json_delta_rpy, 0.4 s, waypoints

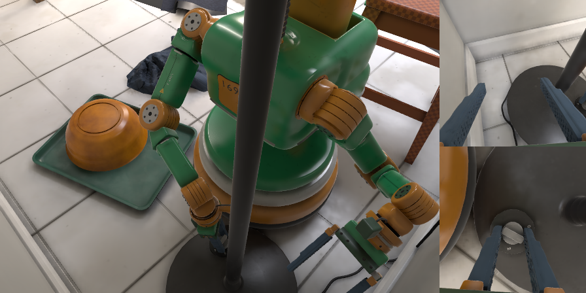R 269 91 53, -14 20 -97, 83 56 0, 31. L 284 323 265, 79 -19 -59, -22 -98 2, 80. Camera 526 332 898, -44 -43 -79, -71 70 1

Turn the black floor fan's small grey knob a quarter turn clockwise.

{"right": {"position": {"x": -1.7, "y": -1.4, "z": -0.2}, "rotation": {"roll": 0.3, "pitch": -0.4, "yaw": -17.6}, "grip": 0.00}, "left": {"position": {"x": 0.0, "y": 0.0, "z": 0.1}}}
